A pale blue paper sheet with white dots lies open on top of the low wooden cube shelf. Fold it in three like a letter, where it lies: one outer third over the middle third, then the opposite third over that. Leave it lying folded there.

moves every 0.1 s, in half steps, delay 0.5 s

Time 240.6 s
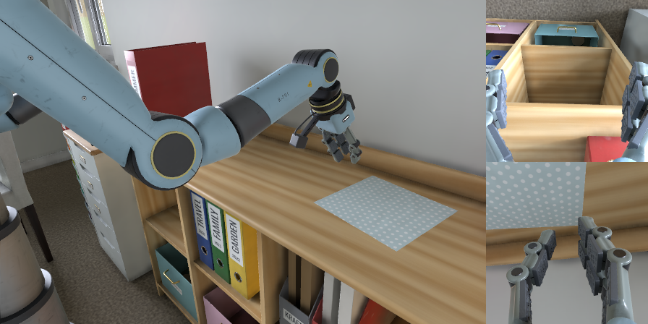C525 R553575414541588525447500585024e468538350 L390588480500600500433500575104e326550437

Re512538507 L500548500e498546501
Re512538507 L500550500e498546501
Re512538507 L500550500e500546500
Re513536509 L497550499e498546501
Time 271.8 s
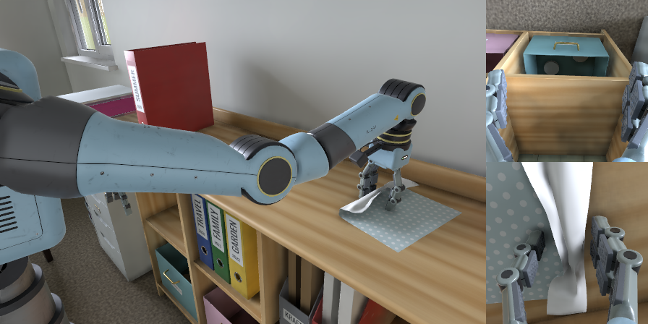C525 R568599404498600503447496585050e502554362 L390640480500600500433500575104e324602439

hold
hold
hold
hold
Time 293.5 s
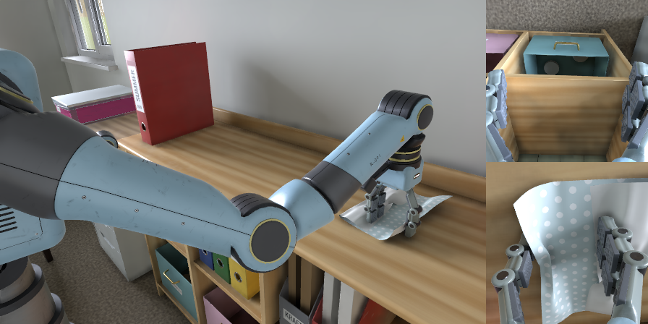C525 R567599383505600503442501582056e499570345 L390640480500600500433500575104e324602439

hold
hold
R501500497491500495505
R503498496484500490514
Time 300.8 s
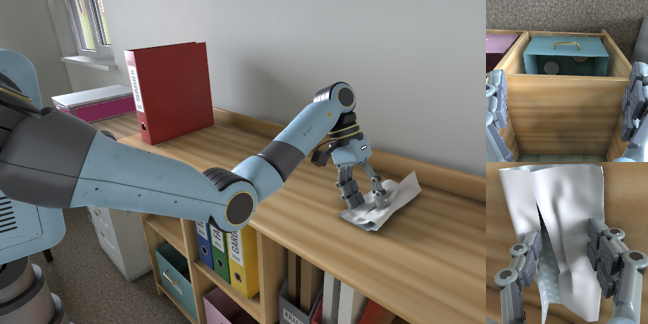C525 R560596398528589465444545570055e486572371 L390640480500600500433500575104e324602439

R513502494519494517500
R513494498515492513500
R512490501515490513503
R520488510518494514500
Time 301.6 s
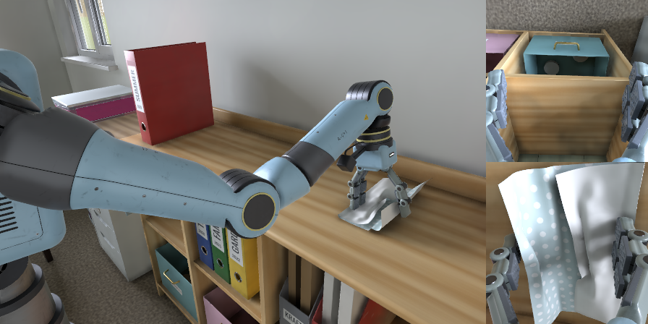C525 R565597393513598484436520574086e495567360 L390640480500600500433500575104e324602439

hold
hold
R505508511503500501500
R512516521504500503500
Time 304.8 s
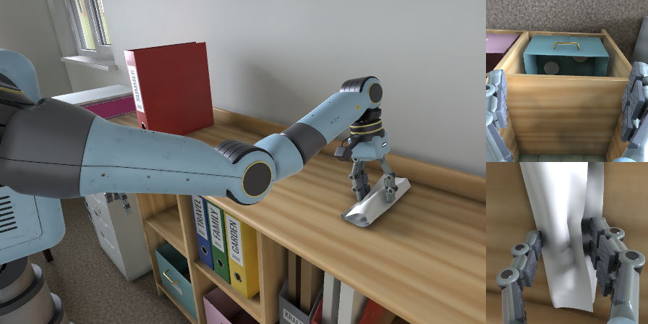C525 R567597405517597482435525571049e495559371 L390640480500600500433500575104e324602439

hold
hold
R499506498
hold
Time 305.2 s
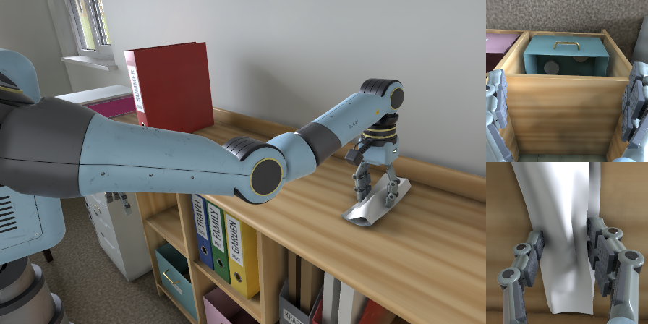C525 R567599405504600496433506574047e499556366 L390640480500600500433500575104e324602439

R497502499496500497504
R496494502489500492500
R495482504490500494505
R498468505500500500500
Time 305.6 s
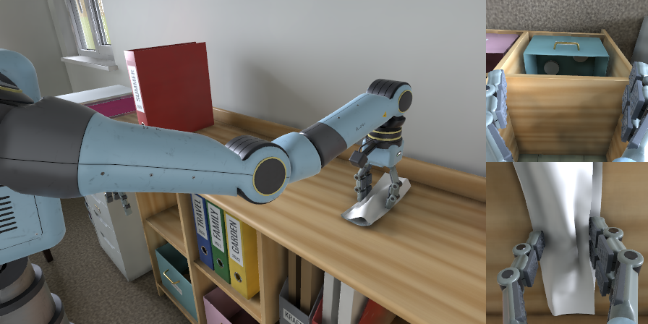C525 R568599405501600499433501574047e500555365 L390640480500600500433500575104e324602439

R508456507509500505503
R520454513512500503500
R529460524513500498503
R535472527511500495500
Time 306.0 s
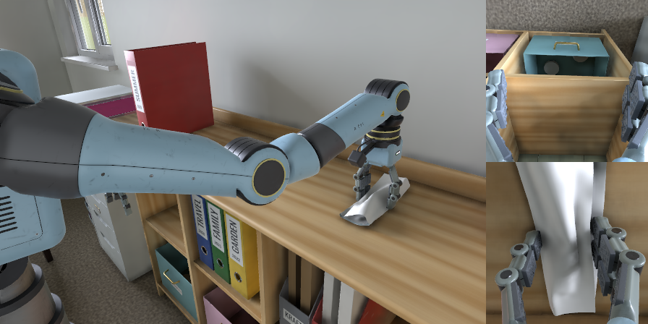C525 R567599405503600497433505574052e499556366 L390640480500600500433500575104e324602439

R531484523508500494500
hold
R504498505
hold
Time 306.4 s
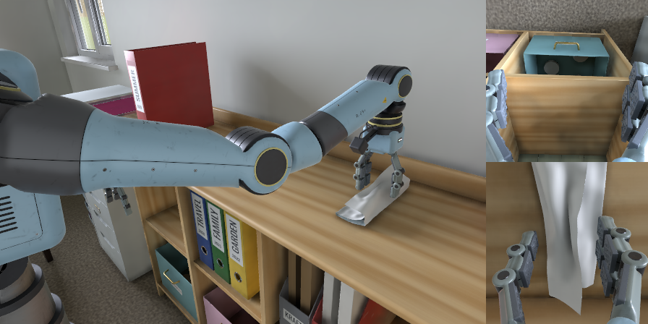C525 R569591407503600500433502574058e501551367 L390640480500600500433500575104e324602439

hold
R505512511501500488509
R511526519503500479510
R511538519495500476500
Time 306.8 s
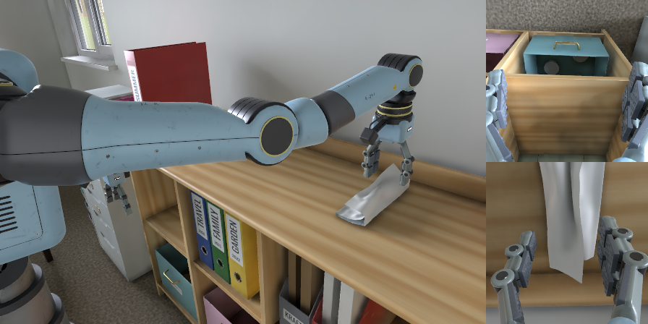C525 R574588411505600505433500574061e503541369 L390640480500600500433500575104e324602439

R509536514485500478500
R503530507483500484500
R498520505487500486495
R497510504491500491500
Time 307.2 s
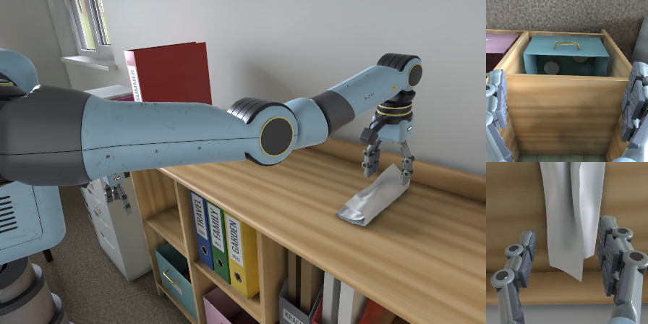C525 R575588412508600505433501574062e502542369 L390640480500600500433500575104e324602439

R494504505496500495493
R495500504501500502500
R496504502507500505497
R499506503512500512500
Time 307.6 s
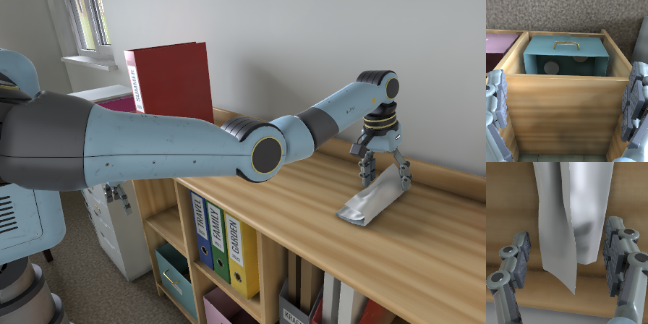C525 R577595415522597499434516573071e498550372 L390640480500600500433500575104e324602439

R498508501519500515500
R497508499520500519500
R498508496520500519500
R500506496517500516500
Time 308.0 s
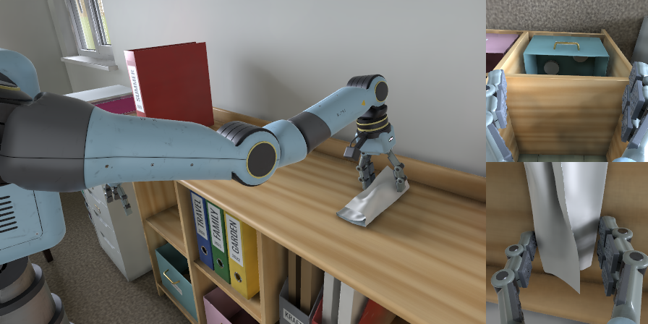C525 R576597416526596495434521572061e496552373 L390640480500600500433500575104e324602439

R501504497514500511500
hold
hold
R498504501
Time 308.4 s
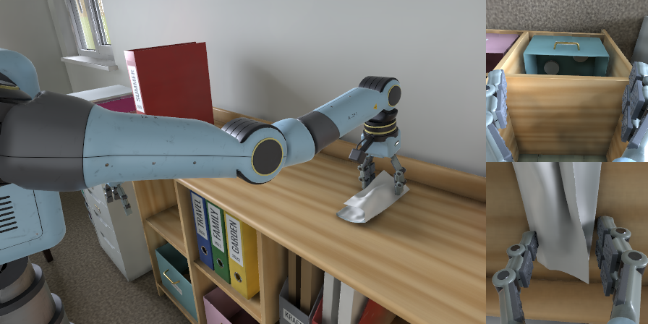C525 R576598416516598506433507574058e499549370 L390640480500600500433500575104e324602439

hold
hold
R498496501490500494500
R498484501482500486509
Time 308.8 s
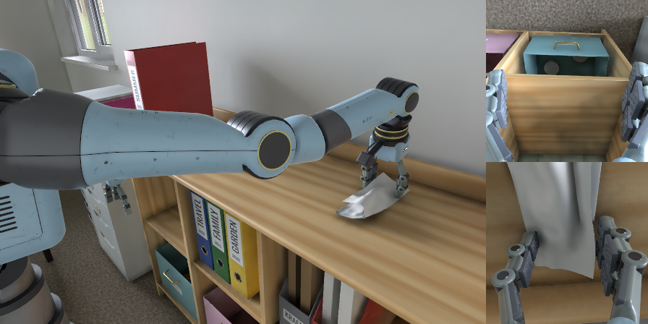C525 R576598416508598515433494574058e502546368 L390640480500600500433500575104e324602439

R497464499484500485500
R493450490489500490517
R478450473493500490500
R460456455495498489506
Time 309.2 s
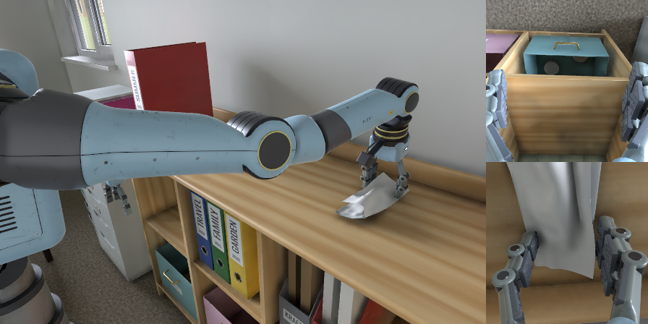C525 R576598416509598515433494574058e502546368 L390640480500600500433500575104e324602439

R442474439499498489500
R433488430504498489500
R428504428507498488500
R428512433507498488500
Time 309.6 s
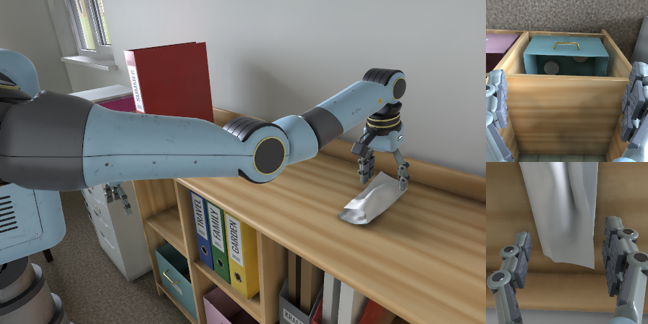C525 R575593415517598506433507574074e499549370 L390640480500600500433500575104e324602439

R450512455505498493500
R477506480
hold
hold
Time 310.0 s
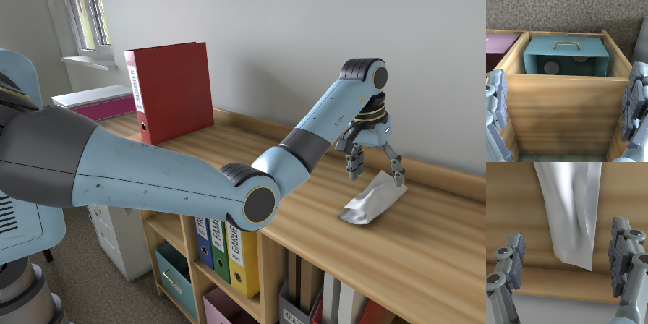C525 R565586405525597506433513573080e494569361 L390640480500600500433500575104e324602439

hold
hold
R500518491497496499497
R499534485495492498493
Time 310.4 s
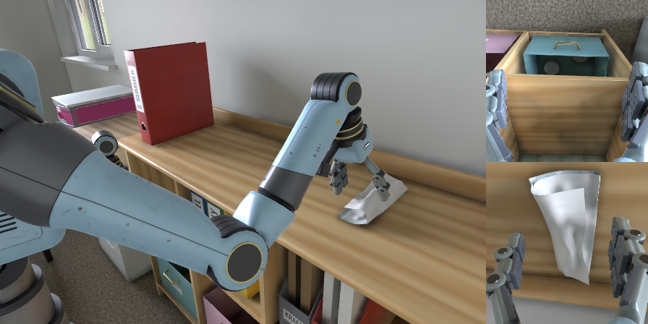C525 R555588396531594510433514573080e489581348 L390640480500600500433500575104e324602439

R497542484494494496500
R493532490494498496496
R492520497494500496500
R496508500496500495496
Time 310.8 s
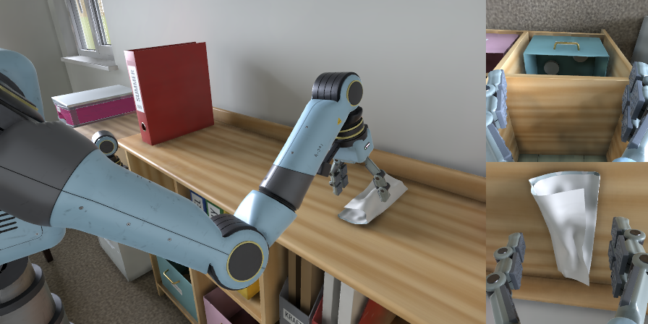C525 R556588396531595510433514573080e489581348 L390640480500600500433500575104e324602439

R495504503496500497500
R495502503497500499495
R494502505504500503500
R495504504508500507497
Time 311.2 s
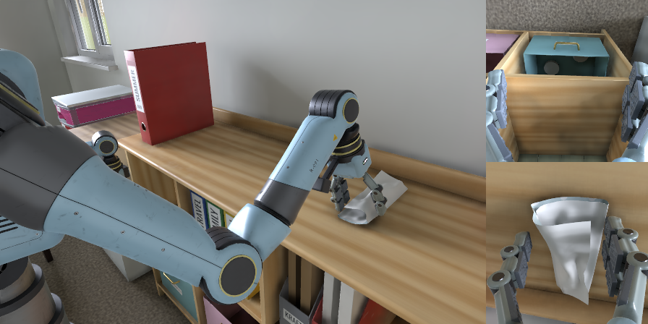C525 R555595393532594507431518570069e486584345 L390640480500600500433500575104e324602439

R496506502513500514500
R498506501514500515500
R499504498511500510500
hold
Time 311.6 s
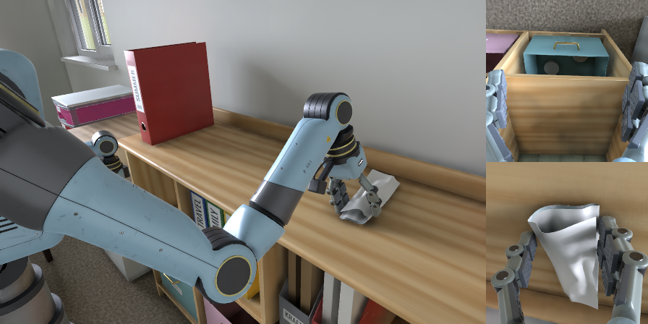C525 R554596393534594505431521570060e484586347 L390640480500600500433500575104e324602439

R500500500501500502500
hold
hold
hold
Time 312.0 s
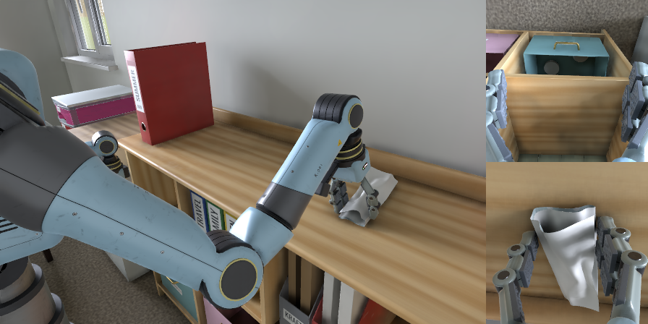C525 R553597394526596513430509571058e486584343 L390640480500600500433500575104e324602439

R501500497500506500500
R503500496500512500500
R505500496500516500500
R505500496500518500500
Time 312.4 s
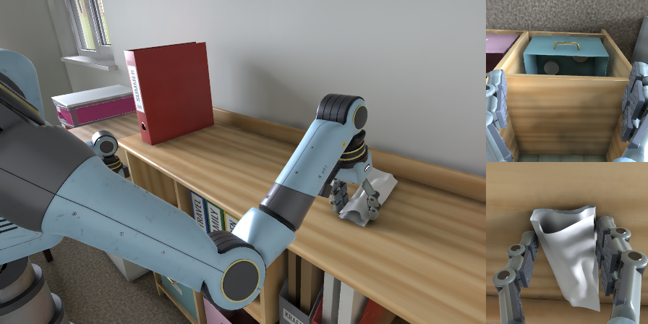C525 R553597394524596514430507571058e487584342 L390640480500600500433500575104e324602439

R505500496500518500500
R503500496499514498509
R505498496499508498500
R505496493496504497517
R508488494493502495500
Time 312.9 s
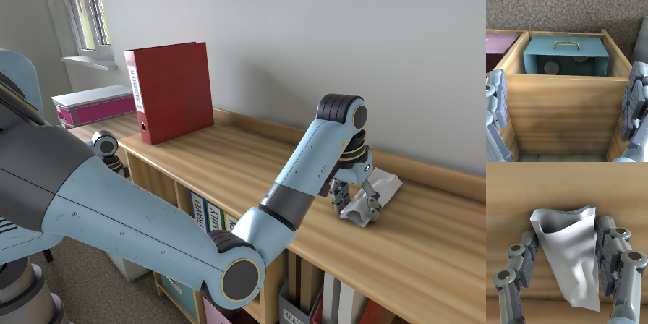C525 R554597393525596513435507576058e487584343 L390640480500600500433500575104e324602439

R507478497489500492506
R510460502489498486500
R510446506486498480493
R509448505484500481500
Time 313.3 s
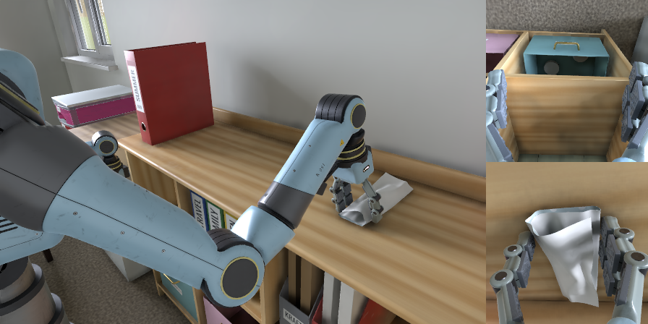C525 R555597393527596510443508582067e487584344 L390640480500600500433500575104e324602439

R505460502483500484486
R504470500481500485500
R502472499481500485488
R499482498479502488500
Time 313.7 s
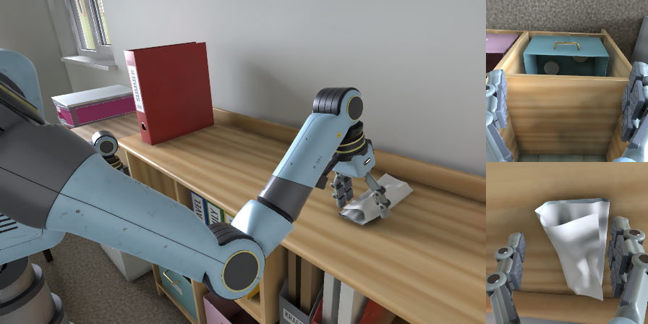C525 R556593392532595504444516581079e487583347 L390640480500600500433500575104e324602439

R497492495477502489484
R497498493475504490500
R497498493476504492500
R498500496484502494500
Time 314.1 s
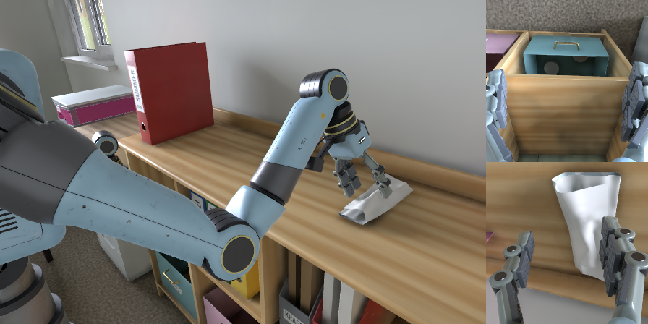C525 R558585392543590494446531578065e485582355 L390640480500600500433500575104e324602439

hold
R499500498
hold
hold
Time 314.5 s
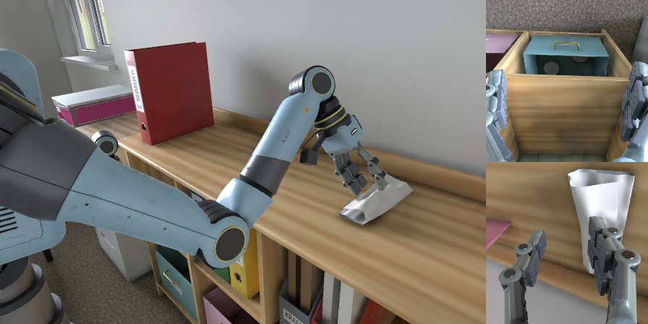C525 R558582392550584480450547572043e481582362 L390640480500600500433500575104e324602439

R500516500493492499497
R499532503488484499500
R496540502488488499500
R496534502494496501500
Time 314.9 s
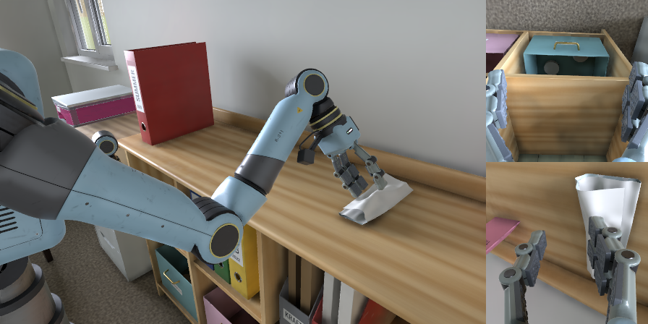C525 R557582391552581473452553569043e479582364 L390640480500600500433500575104e324602439

R496532502
R496530502
R498526501500502500500
R498522501
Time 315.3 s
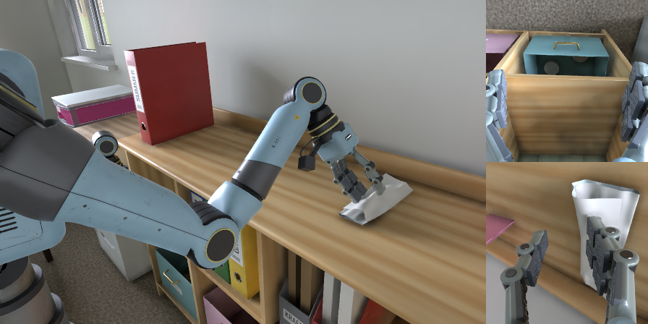C525 R557586392554580473447557563040e477584364 L390640480500600500433500575104e324602439

R500512500
hold
hold
hold
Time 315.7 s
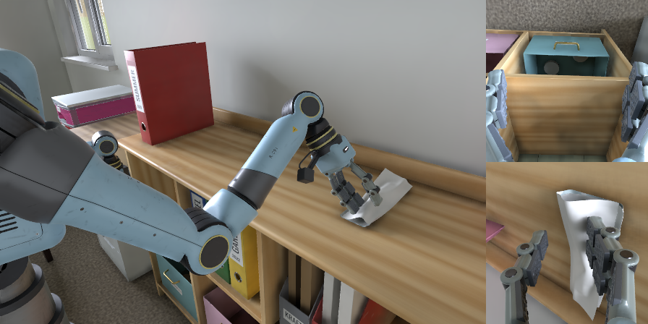C525 R557593392553580471447558562040e474587363 L390640480500600500433500575104e324602439

hold
R502504499507500505497
R502506499515498513500
R501506497519498517497
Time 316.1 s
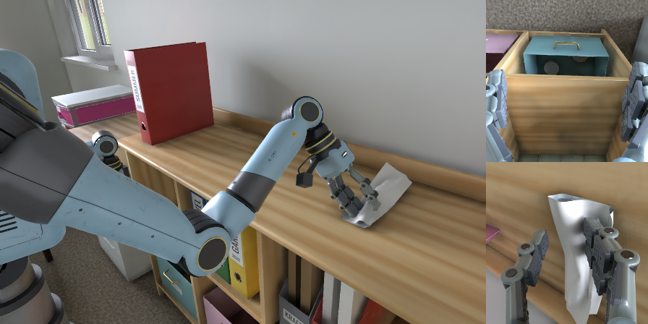C525 R556595392553580471447558562038e474588363 L390640480500600500433500575104e324602439

R501504497519500517496
R502506499522500518500
R502506499523500520500
R501506497523500520500
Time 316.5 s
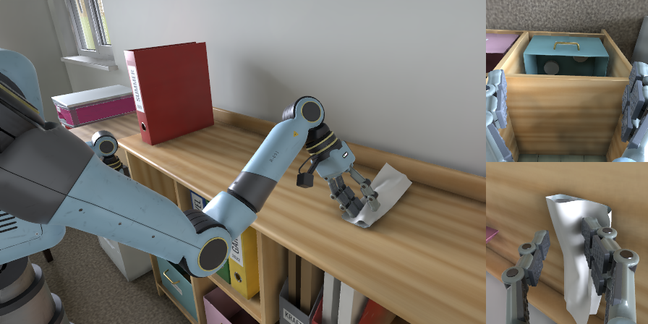C525 R557595392551582473446555564036e474587362 L390640480500600500433500575104e324602439

R501506497524500522497
R501506497527498523500
R500506496528498522500
R498506496529500524500
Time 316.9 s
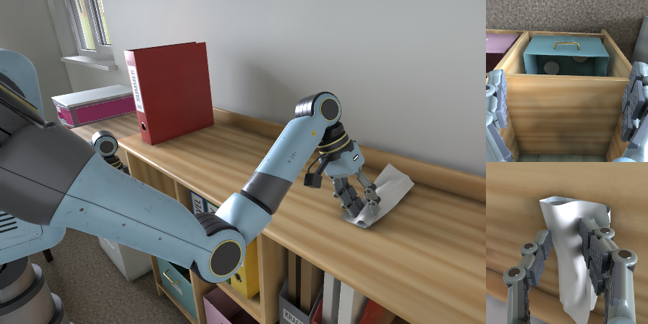C525 R557596392541590486440538570032e480585357 L390640480500600500433500575104e324602439

R498506496527500525497
R500506496527500523509
R501506497523500520500
R501506497522500518500
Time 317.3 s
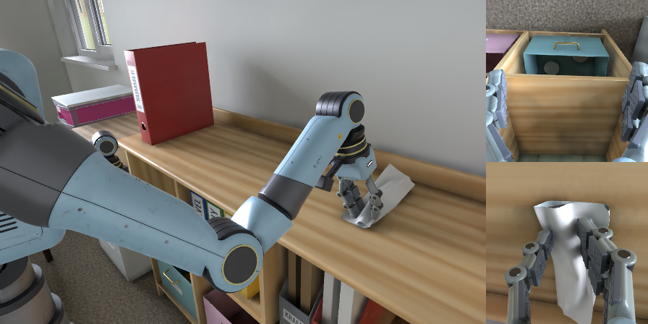C525 R557597392527596502436517575029e487583349 L390640480500600500433500575104e324602439

R501506497522500518500
R501508497515500513500
R500508500504500505500
R497504504490500494500
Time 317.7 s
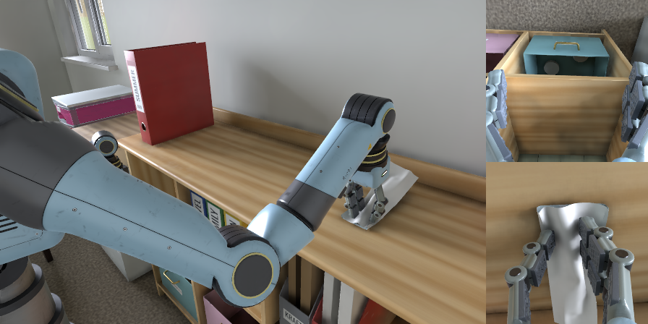C525 R557598391512597519436493576029e492579339 L390640480500600500433500575104e324602439

R498500505481500485500
R498498505476500478500
R499496503473500477500
R499494503473500477500
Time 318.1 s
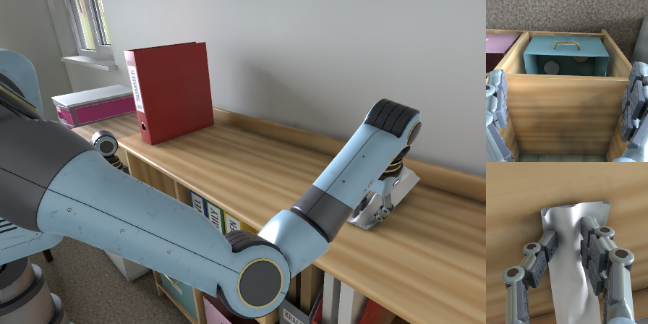C525 R557598390503595530437478575028e495577333 L390640480500600500433500575104e324602439

R499492503473500477503
R499486503475500476500
R501480502475500476503
R502476504476500478500
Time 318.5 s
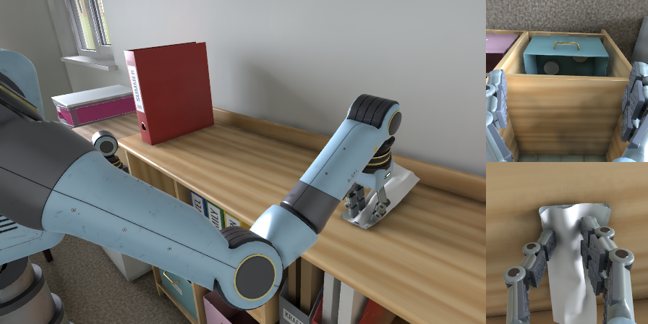C525 R557598391514597518436495576029e493579338 L390640480500600500433500575104e324602439

R502474504476500478500
R501474502476500478500
R502472504476500478505
R517462516473502480500
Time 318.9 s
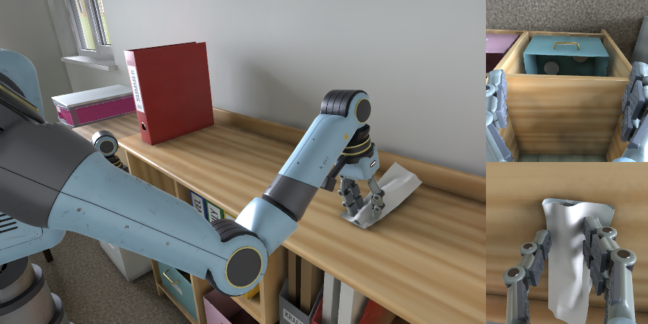C525 R557596391528596502436517575034e488582346 L390640480500600500433500575104e324602439

R532456529470506483500
R544466541474510497500
R544484541479512508500
R533494526488508508500
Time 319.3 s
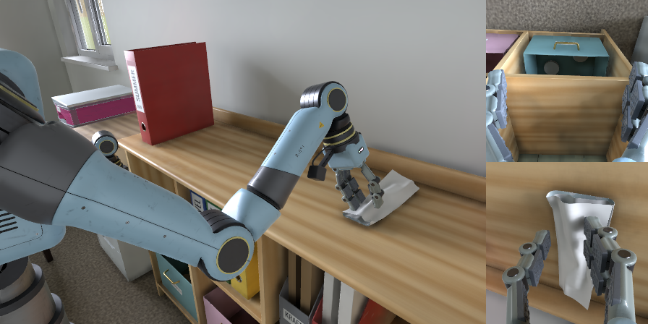C525 R557591392542590487440538570036e484583355 L390640480500600500433500575104e324602439

hold
hold
hold
hold
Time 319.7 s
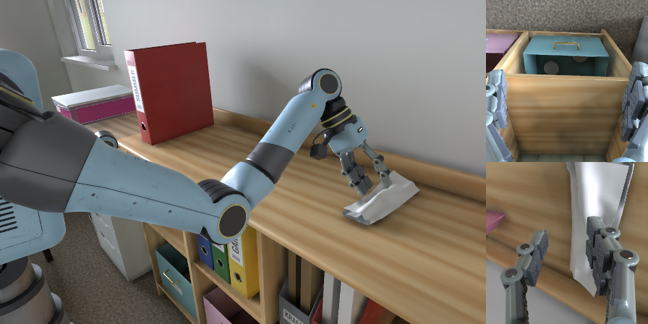C525 R564584398546583469445554564039e483576369 L390640480500600500433500575104e324602439

R504506489507504510500
R507514477514508520500
R511518468519510526500
R510518471519508526500
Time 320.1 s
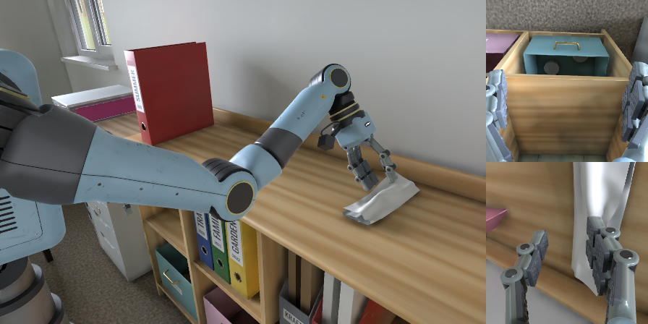C525 R567584400543583465446555564039e486568374 L390640480500600500433500575104e324602439

R508518474520506524500
R506522475519504522500
R505524473519502522500
R506524475519500520500
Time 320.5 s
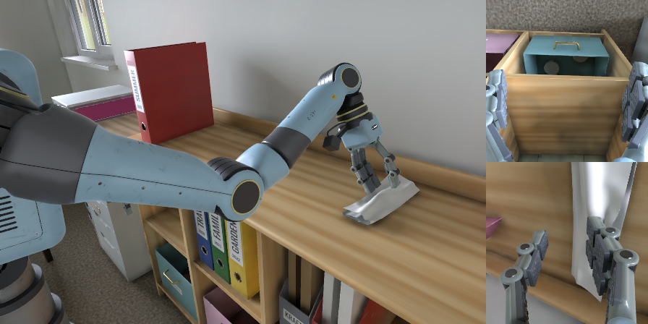C525 R567586398534589469444546569039e489567371 L390640480500600500433500575104e324602439

R505528482514500515500
R505530487512500512500
R502530495
R502524495
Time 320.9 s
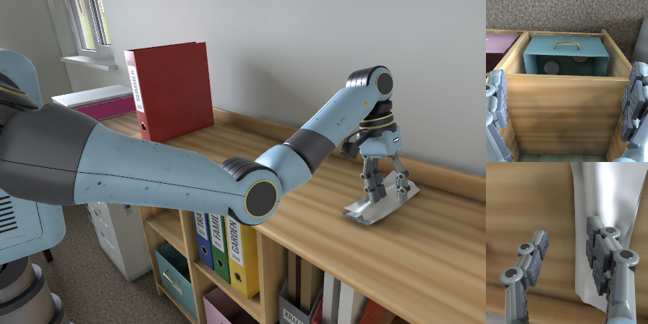C525 R569591392518596480441527576039e496564364 L390640480500600500433500575104e324602439

R500516500
R500508500
R502496499
R504482500
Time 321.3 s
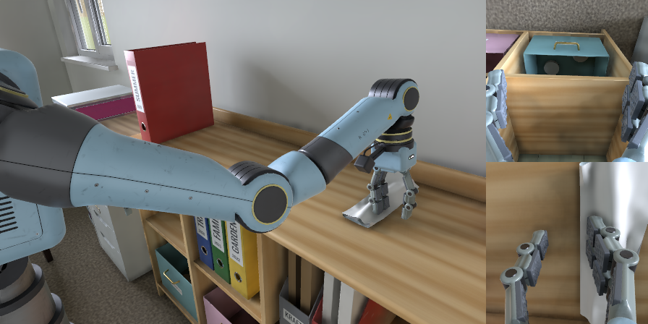C525 R570596389508599490439513578039e499563357 L390640480500600500433500575104e324602439

R512468507
R523458520501500497500
R545466538505500493500
R561480548509498487500
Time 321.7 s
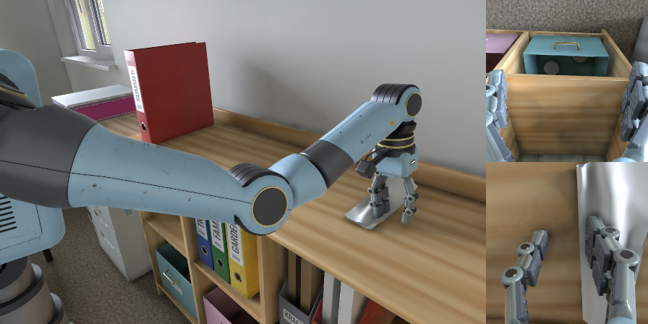C525 R570598389507599491439512578039e499563356 L390640480500600500433500575104e324602439

R544492536508498489500
R519494515
hold
hold
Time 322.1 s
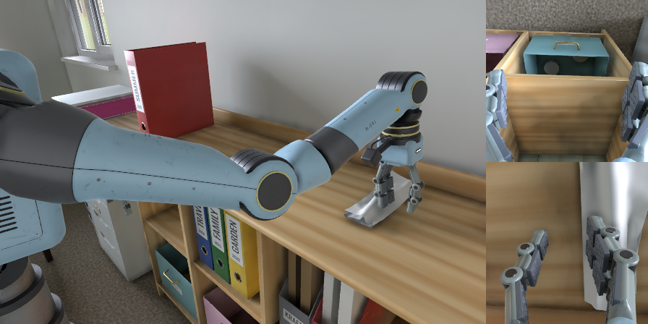C525 R574592391508599491439512578040e501558359 L390640480500600500433500575104e324602439

hold
hold
R506482530507494488500
R513466565513488476505
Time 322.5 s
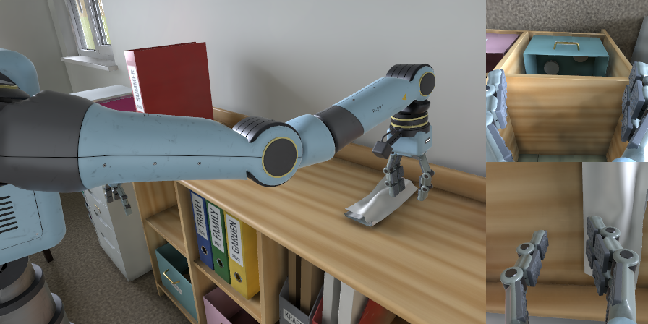C525 R581590397513599495439512578039e504547363 L390640480500600500433500575104e324602439

R518470593517486467500
R523488593517490467500
R518518565516496477500
R510536531514498491500
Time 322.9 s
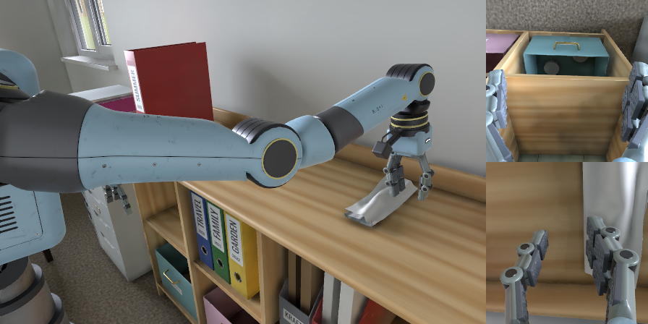C525 R581590397514599495439512578039e504547363 L390640480500600500433500575104e324602439

R503546507512500503500
R503542501513500509500
R501536497515500513500
R500528496519500515500
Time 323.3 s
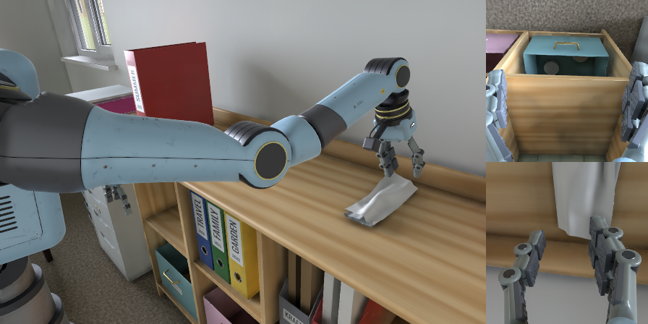C525 R585586415534594508435517574044e500550368 L390640480500600500433500575104e324602439

R498520496522500518500
R497512495523500520500
R498510496516500515500
R498504496504500505500
